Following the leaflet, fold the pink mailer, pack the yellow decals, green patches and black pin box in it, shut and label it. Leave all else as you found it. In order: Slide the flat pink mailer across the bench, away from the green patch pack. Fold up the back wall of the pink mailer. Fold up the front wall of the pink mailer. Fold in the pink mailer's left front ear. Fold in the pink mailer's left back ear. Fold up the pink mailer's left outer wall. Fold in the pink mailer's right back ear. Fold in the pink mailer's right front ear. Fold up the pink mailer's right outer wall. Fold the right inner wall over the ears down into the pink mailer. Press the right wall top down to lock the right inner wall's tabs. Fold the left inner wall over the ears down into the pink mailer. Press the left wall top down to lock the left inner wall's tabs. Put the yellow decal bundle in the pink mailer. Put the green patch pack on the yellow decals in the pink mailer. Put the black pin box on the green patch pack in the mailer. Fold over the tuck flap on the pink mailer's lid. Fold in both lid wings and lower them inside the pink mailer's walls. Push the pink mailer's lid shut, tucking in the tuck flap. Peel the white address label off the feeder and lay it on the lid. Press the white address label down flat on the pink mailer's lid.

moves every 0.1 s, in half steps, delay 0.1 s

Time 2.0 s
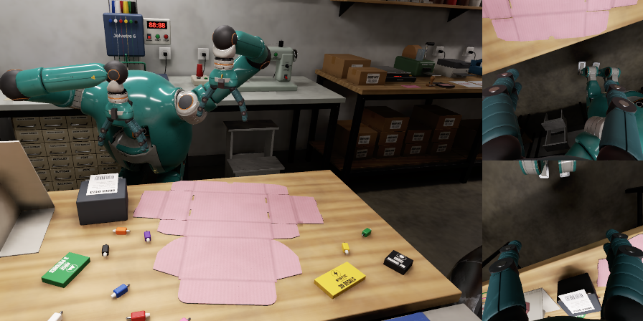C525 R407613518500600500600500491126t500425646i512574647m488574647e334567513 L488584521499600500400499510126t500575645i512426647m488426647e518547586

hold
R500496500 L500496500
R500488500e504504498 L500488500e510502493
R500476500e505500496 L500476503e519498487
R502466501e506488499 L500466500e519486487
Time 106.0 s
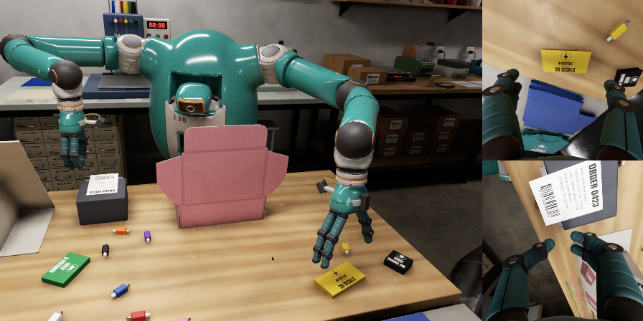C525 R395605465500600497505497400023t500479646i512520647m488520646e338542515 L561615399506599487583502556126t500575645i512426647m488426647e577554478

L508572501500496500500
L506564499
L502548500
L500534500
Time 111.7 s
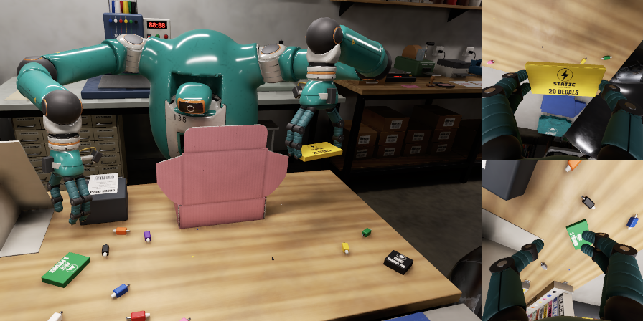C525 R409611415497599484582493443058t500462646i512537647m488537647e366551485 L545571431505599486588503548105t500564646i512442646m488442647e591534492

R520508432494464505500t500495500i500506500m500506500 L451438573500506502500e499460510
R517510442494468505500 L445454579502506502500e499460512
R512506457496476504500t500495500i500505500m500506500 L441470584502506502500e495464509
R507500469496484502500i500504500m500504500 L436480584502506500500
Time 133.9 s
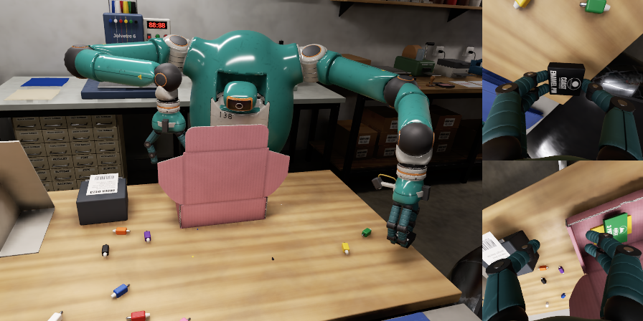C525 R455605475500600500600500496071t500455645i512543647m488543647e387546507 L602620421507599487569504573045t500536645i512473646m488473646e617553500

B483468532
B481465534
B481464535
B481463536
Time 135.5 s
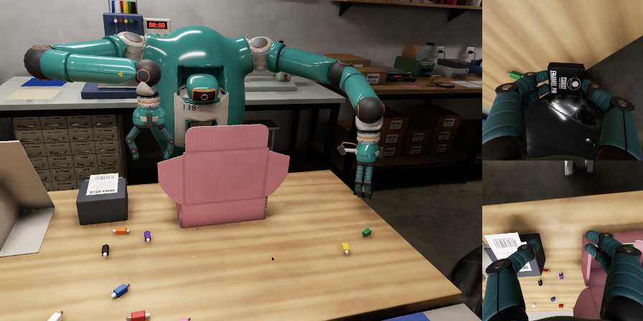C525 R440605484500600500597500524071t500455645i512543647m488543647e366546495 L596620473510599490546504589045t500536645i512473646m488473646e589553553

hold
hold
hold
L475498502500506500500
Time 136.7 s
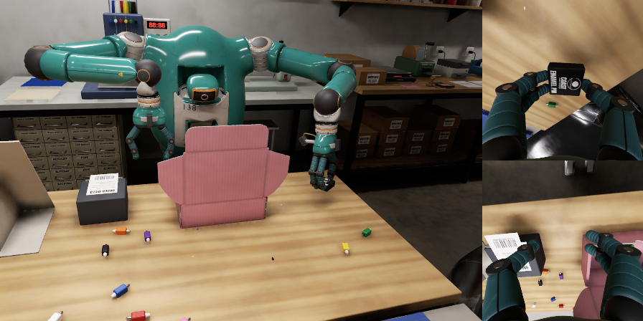C525 R440605484500600500597500524071t500455645i512543647m488543647e366546495 L564616476508599487567504574045t500536645i512473646m488473646e588552552

L398482506502524500500
L397480502500524502500
L397482500500522500500
L397486494500522500500
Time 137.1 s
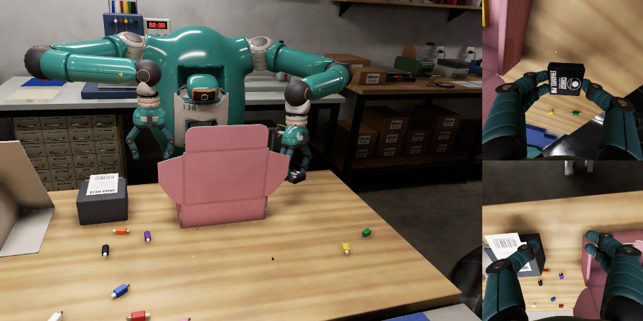C525 R440605484500600500597500524071t500455645i512543647m488543647e366546495 L541612477505599486579504562045t500536645i512473646m488473646e583552544

L396490489500524500500
L397492484500524500500e443498447
L398494480502522500500e437496446
L397496475500522502500e430500448
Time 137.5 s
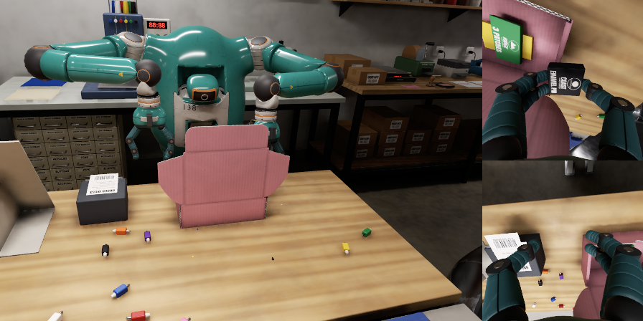C525 R440605484500600500597500524071t500455645i512543647m488543647e366546495 L519609475504599486588504547045t500536645i512473646m488473646e572552533

L399502476500524500500
L405504475500522500500
L419516477500518500500
L449538480498512501500
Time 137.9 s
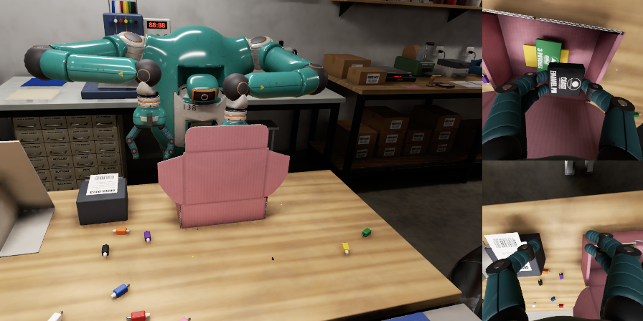C525 R440605484500600500597500524071t500455645i512543647m488543647e366546495 L497609470501599486595504532045t500536645i512473646m488473646e557553523

L479560485498506501500
L496566491500502500500
L501556494
L501542496
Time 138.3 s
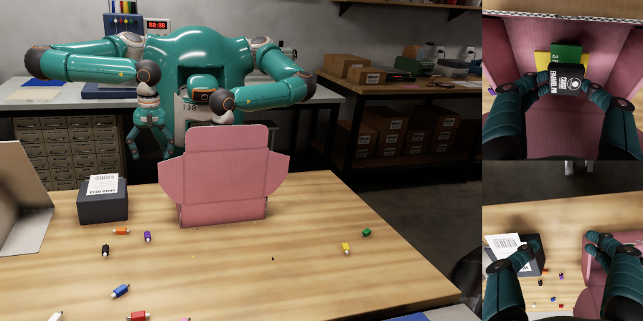C525 R440605484500600500597500524071t500455645i512543647m488543647e366546495 L490620466500599486596504526045t500535645i512473646m488473646e549559520

L500530498t500493499i500505499m500505499
L502516500t500498500i500502500m500502500
Lt500501500i500499500m500499500
L500502502t500502500i500498500m500498500
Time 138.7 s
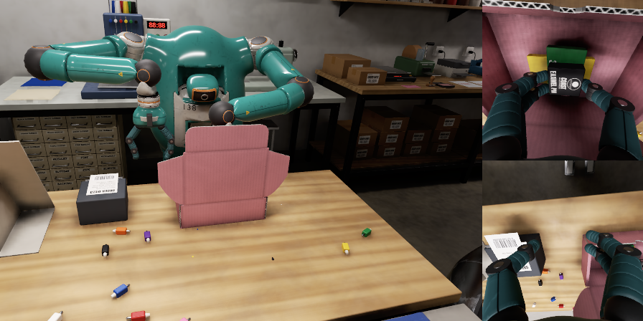C525 R440605484500600500597500524071t500455645i512543647m488543647e366546495 L490627466500599486596504526046t500536645i512473646m488473646e548562521

Lt500503500i500497500m500497500
Lt500504500i500496500m500496500
Lt500508500i500488500m500488500
Lt500505500
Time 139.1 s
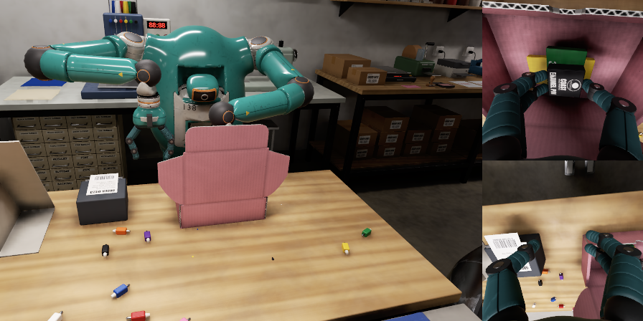C525 R440605484500600500597500524071t500455645i512543647m488543647e366546495 L490627466500599486596504526052t500539645i512470647m488470647e548563521

Lt500501500
hold
hold
hold
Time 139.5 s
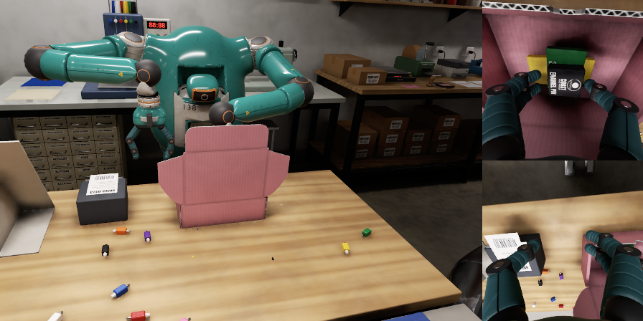C525 R440605484500600500597500524071t500455645i512543647m488543647e366546495 L490627466500599486596504526066t500543645i512459647m488460647e549563521

R509484481512514493500t500502500i500498500m500498500 L500472500
R517468463526530488500t500506500i500496500m500496500 L501442502t500497500i500503500m500503500
R520456449535542482500t500501500i500499500m500499500 L508424502498504501500t500496500e518454500
R522450443540548479500t500504500i500497500m500497500 L522426503498512501500t500497500
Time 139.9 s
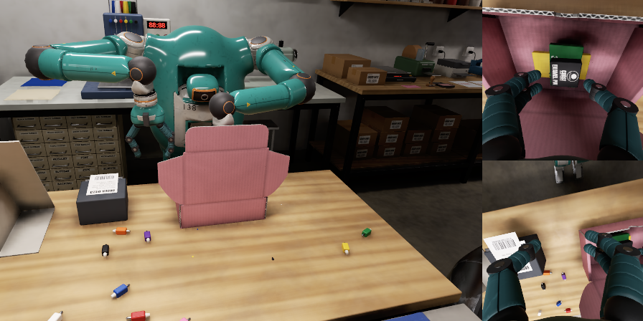C525 R443600479507599512599492509065t500458646i512541647m488541647e367545495 L491619466500599485597504526064t500541645i512460647m488460647e549560521

R523444440542552477500t500503500i500497500m500497500 L554440507493530504500t500497500i500502500m500502500
R520444441542552477500t500505500i500495500m500495500 L584458508486546507500t500497500i500503500m500503500
R520446441542552479500t500505500i500495500m500495500 L603464514484556508500t500497500
R518446441540552479500t500505500i500495500m500495500 L604460521484558508500t500497500i500503500m500503500
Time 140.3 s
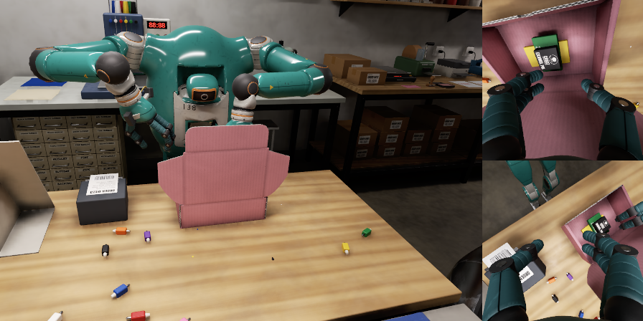C525 R447590468529590533594480472060t500461646i512539647m488539647e371546493 L501608467493598480600508506058t500538645i512462647m488463647e563553526

R516448440541552477500t500505500i500495500m500495500 L603460525482558508500
R517452438542552477500t500505500i500495500m500495500 L601460524482558508500t500495499i500504499m500504499
R518456434542552477500t500505500i500495500m500495500 L601458524484560508500t500495500i500505500m500505500
R520458433542552477500t500505500i500495500m500495500 L600456520482562508500i500505500m500505500
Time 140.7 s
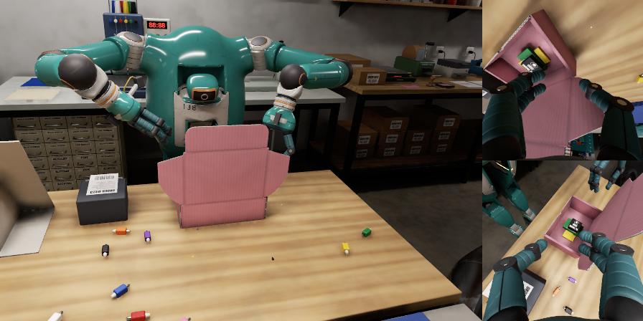C525 R452576454560568542568484429047t500468646i512532647m488532647e376548491 L525598473474593473589513457050t500533645i512466646m488466646e584550545

R518460432542552479500t500505500i500495500m500495500 L591454505479566509500t500496501i500504501m500504501
R517464436540550479500t500505500i500495500m500495500e512506495 L571452486481568510500t500496500i500504500m500504500
R514472448531542483500t500505500i500495500m500495500 L539450456482564508500t500495500i500505500m500505500
R509480461523530489500t500504500i500495500m500495500 L510452432482558508500t500495500i500505500m500505500
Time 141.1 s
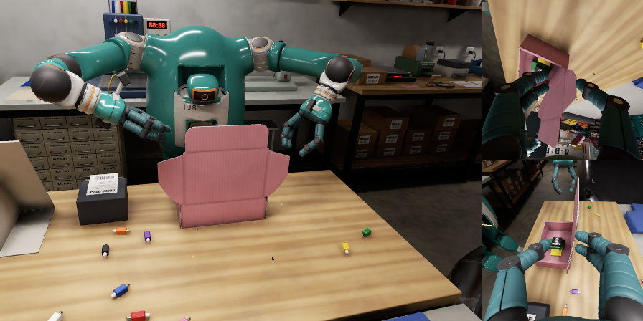C525 R457567439584544532535501407036t500474646i512527647m488527647e381550490 L543588472454586478558510419040t500529645i512471647m488471647e592549556

R503488478512516493500t500503499i500497499m500497499 L493460437486546505500t500495500i500505500m500505500
Rt500501500i500498500m500498500 L490474455491532502500t500499500i500501500m500501500
L495488476494516501500t500496499i500503499m500503499
R501498502m500499500 Lt500499500i500502500m500502500
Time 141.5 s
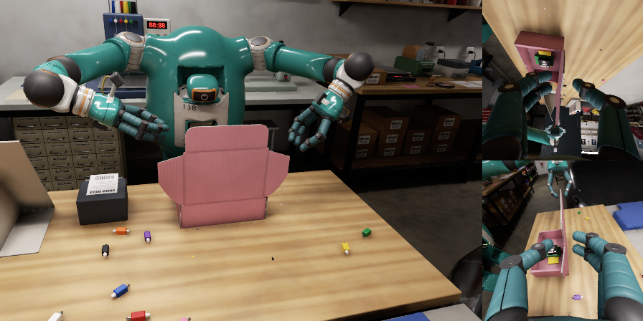C525 R458565435588538527526508404029t500477645i512523646m488523646e381551489 L542580460445582486531504405031t500524645i512476647m488476647e582549542

Ri500499500 Lt500497500i500502500m500502500
Lt500495498i500504499m500504499
Lt500501500i500501500m500501500
hold
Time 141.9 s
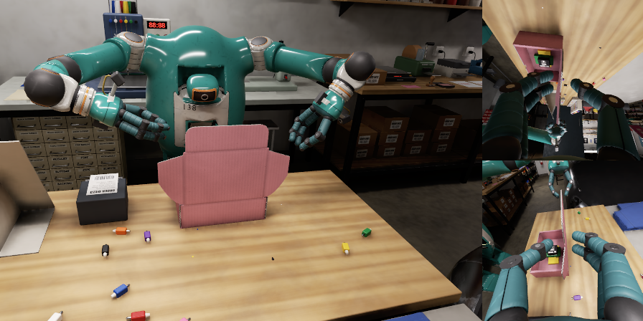C525 R458565435588538527526507404028t500477646i512522647m488522646e381551490 L542580460445582485530503405024t500520644i512479646m488479646e581549541

Lm500499501
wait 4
L500500502
hold
hold
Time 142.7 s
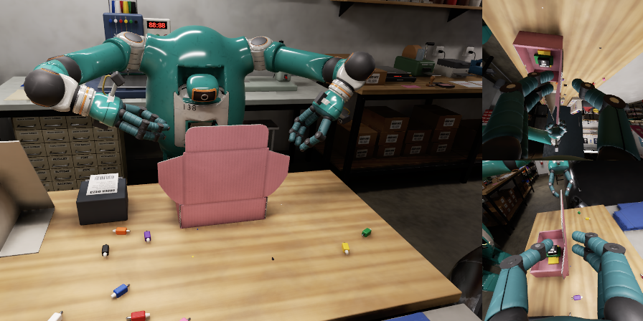C525 R458565435588539527526507404028t500477646i512522647m488522646e381551490 L542580460445582485530503405028t500523645i512478646m488478647e581549541

hold
R522510509496500499500t500502500i500498500m500499500
R545520517492500498500t500506498i500496499m500496499
R557526520494500499500t500502500i500499500m500499500
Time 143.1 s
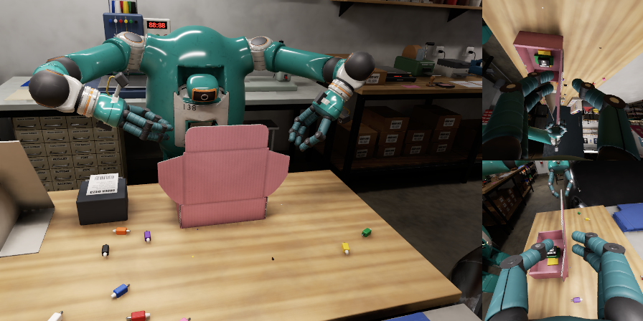C525 R461566437588539526526505404027t500478645i512521647m488522646e380551490 L542580460445582485530503405028t500523645i512478646m488478647e581549542

R557526518496500499500t500499500
R548522516
R535516510
R518506504
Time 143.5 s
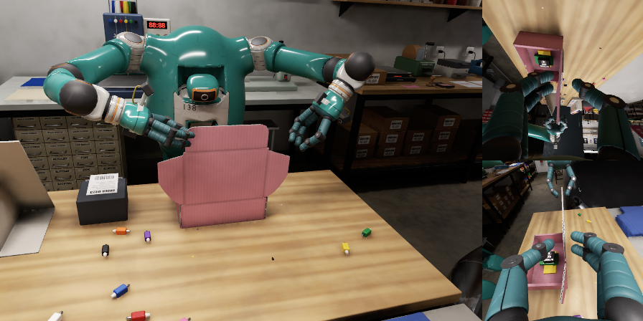C525 R472571440589539525526503404025t500478645i512520646m488521646e382556490 L542580460445582485530503405028t500523645i512478646m488478647e581549542

R506502501
hold
Rt500504500i500495500m500496500
hold
R500500500t500504500m500496500
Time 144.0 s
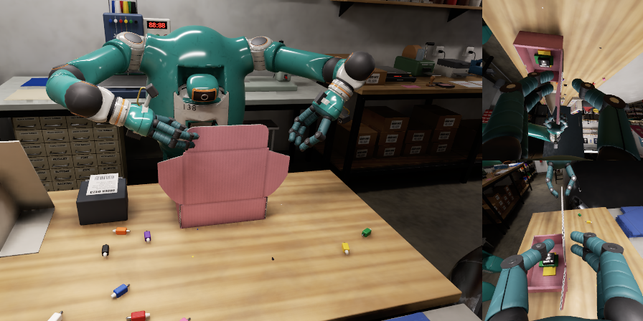C525 R474572441589539525526503404022t500480645i512519647m488519646e383556489 L542580460445582485530503405028t500523645i512478646m488478647e581549542

Rt500504500i500495500m500496500
Rt500504500i500495500m500496500
Rt500504500i500495500m500496500
Rt500504500i500495500m500496500
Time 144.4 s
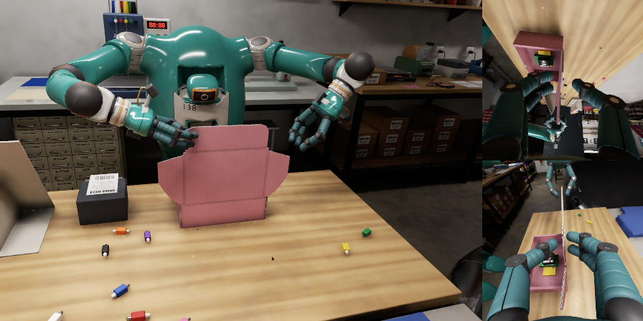C525 R474572441589539525526503404012t500484645i512513647m488515646e383556489 L542580460445582485530503405028t500523645i512478646m488478647e581549542

Rt500504500i500495500m500496500
Rt500504500i500495500m500495500
Rt500504500i500495500m500495500
Rt500504500i500496500m500495500
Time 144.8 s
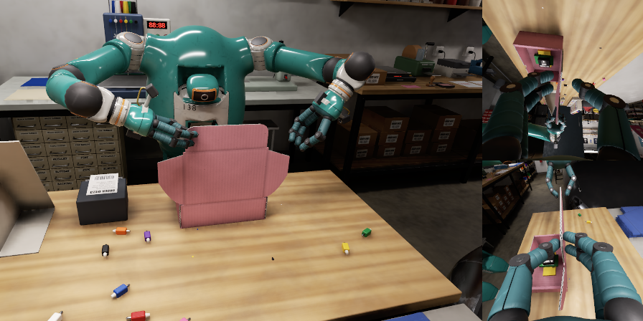C525 R474572441589539525526503404003t500489645i512508647m488510646e383556489 L542580460445582485530503405028t500523645i512478646m488478647e581549542

Rt500499500i500499500m500495500
Rt500504498i500495498m500497499
Rt500514493i500489494m500491495
Rt500522488i500483491m500486492
Rt500523487i500482491m500484492
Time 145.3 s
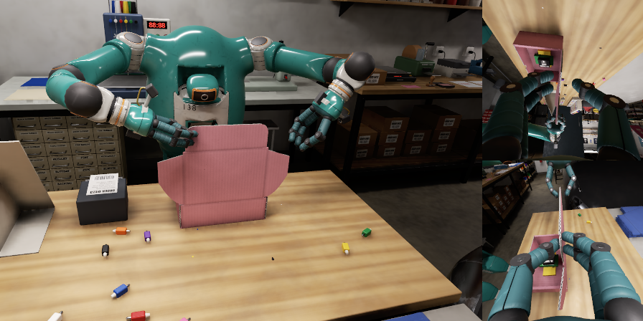C525 R474572441589539525526503404000t500490645i512506647m488506646e383556489 L542580460445582485530503405028t500523645i512478646m488478647e581549542

Rm500484492
Ri500482491
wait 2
R498502508479500493500
R496504516460500488500e448512520
R493506521446500487500
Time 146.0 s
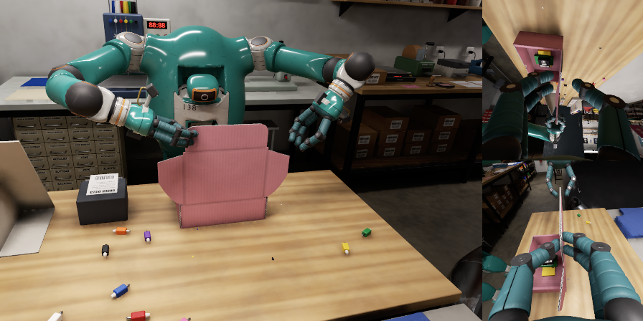C525 R474572441589538523526497404000t500491644i512506646m488506646e381557490 L542580460445582485530503405028t500523645i512478646m488478647e581549542

R492510523440498486500
R493514521438496485500
R493518519437492489500i500479489m500487493
R494524517436490493500
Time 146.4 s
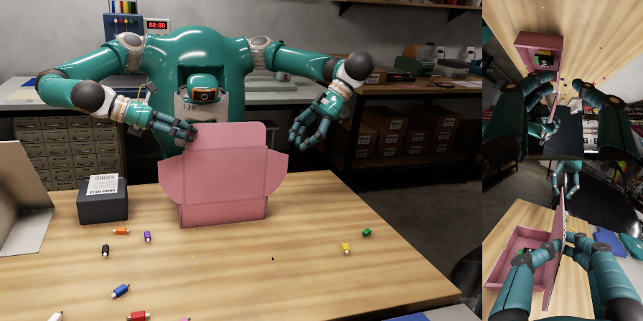C525 R473572446594534508524454414000t500492644i512508647m488504645e369563496 L542580461445582485530503405028t500523645i512478646m488478647e581549542

R494528515435488495500i500476488m500488494e474532523
R495532513435488497500e478530522
R495536511434490499500
R494534515433494498500
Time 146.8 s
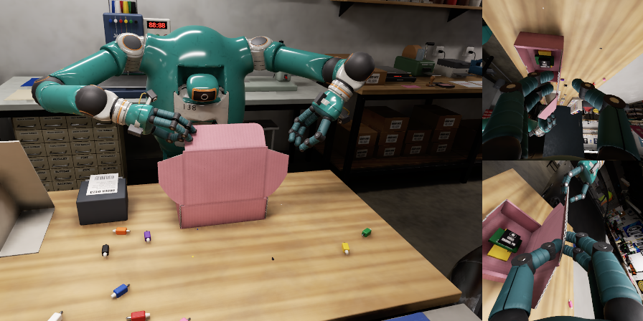C525 R472574449595530500525423442000t500493644i512509647m488505646e363569501 L542580461445582485530503405028t500523645i512478646m488478647e581549542

R493534519433496496500
R493532519435498495500t500520489i500478489m500485492
R496532518435500495500
R498532510433502494500e495556540
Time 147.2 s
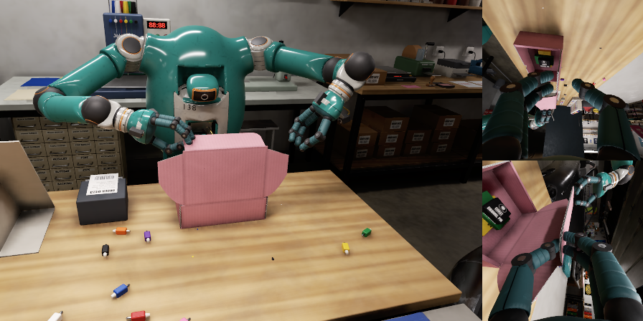C525 R470580453597523488522403492000t500492644i512507646m488506646e359579509 L542580461445582485530503405028t500523645i512478646m488478647e581549542

R500530502435502497500
R501530496435504497500
R501528494439506496500
R502524492453506497500t500522488m500487494
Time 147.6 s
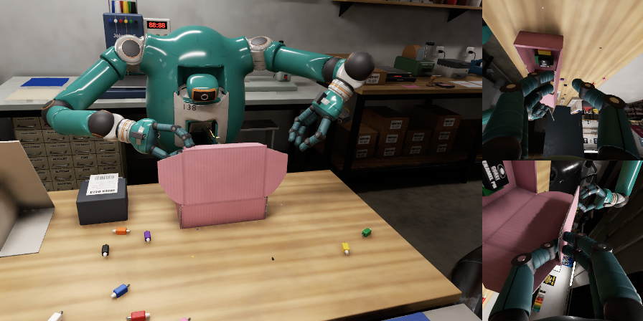C525 R470585454597510478518409538000t500491645i512507646m488505645e359592517 L542580461445582485530503405028t500523645i512478646m488478647e581549542

R501518494469504499500
R501512496484502500500
R500508498498502501500
R500500498519500505500
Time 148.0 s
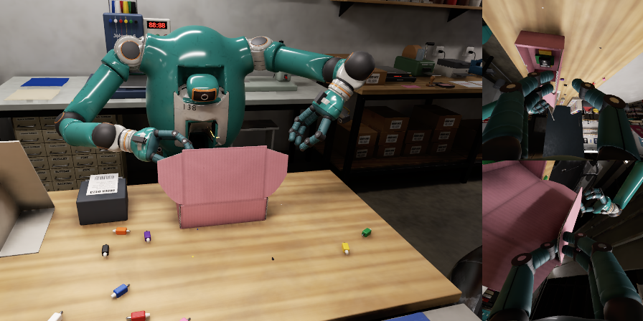C525 R470588453597502474517421559000t500491645i512507646m488505645e364601523 L542580461445582485530503405028t500523645i512478646m488478647e581549542

R500490500539498507500
R500484502554496507500e467426459
R498482501562496507500e471420456
R499480498564498509500t500523486i500480490e485428457
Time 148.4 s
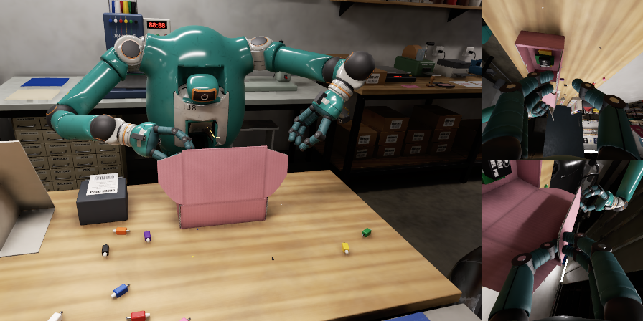C525 R470586454597511477519410538000t500491645i512507646m488505645e359592517 L542580460445582485530503405028t500523645i512478646m488478647e581549542

R502478492566498509500e497438460
R504478484566500508500e509444461
R505478481563500505500e517452463
R502482482550502504500
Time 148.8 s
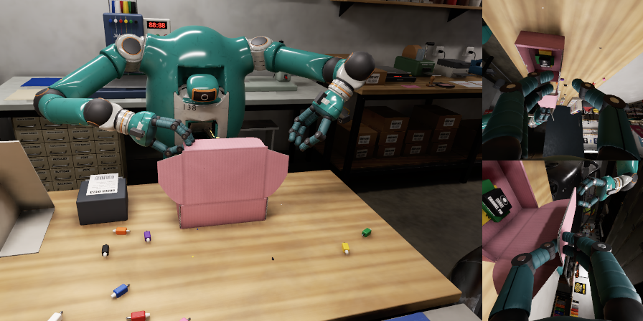C525 R471581452596525488524403493000t500491645i512506646m488506646e359578508 L542580461445582485530503405028t500523645i512478646m488478647e581549542

R501488488536502504500t500517491i500485493m500489495
R501494494518500502500t500506497i500495498m500496498
Rt500499500i500501500m500501500
Rt500498500i500502500m500502500
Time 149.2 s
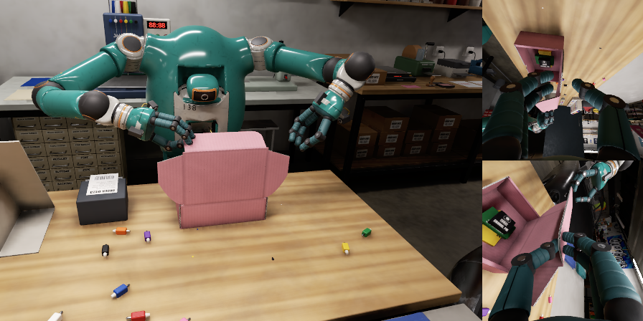C525 R471578450595530495526410466000t500491645i512506646m488506646e361572504 L542580460445582485530503405028t500523645i512478646m488478647e581549542

R500500500500500500500t500497500i500503500m500503500
Rt500496500i500504500m500504500
Rt500490500i500512500m500512500
Rt500492500i500513500
